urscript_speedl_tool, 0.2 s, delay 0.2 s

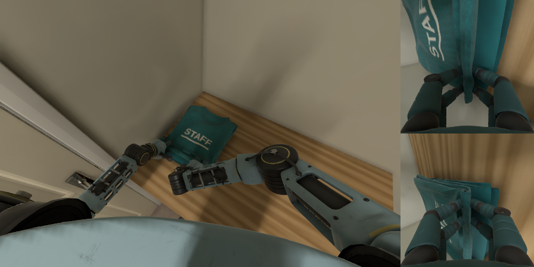R 6 698 263, 33 77 55, -39 64 -66, 2, tips 19 -10 129, 19 9 129, -19 10 130, -19 -9 129. L -156 697 359, 33 77 55, -39 64 -66, 2, tips 18 10 129, 19 -9 129, -19 -8 129, -19 10 129. Base. Head 8 58. Camera 1583, 0 85 53, 100 0 0

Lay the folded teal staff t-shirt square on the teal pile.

speedl(in_tool([0.004, 0.014, -0.003, 0.00, 0.00, 0.00]), a=5) # right
rq_move(255) # right
set_thumb([0.000, 0.000, 0.000]) # right
set_index([0.000, 0.000, 0.000]) # right
set_middle([0.000, 0.000, 0.000]) # right
set_ring([0.000, 0.000, 0.000]) # right
speedl(in_tool([0.001, 0.019, 0.000, -0.03, -0.01, 0.01]), a=5) # left
rq_move(255) # left
set_thumb([0.000, 0.000, 0.000]) # left
set_index([0.000, 0.000, 0.000]) # left
set_middle([0.000, 0.000, 0.000]) # left
set_ring([0.000, 0.000, 0.000]) # left
set_base([0.000, 0.000, 0.00])
set_head([0.00, 0.00])
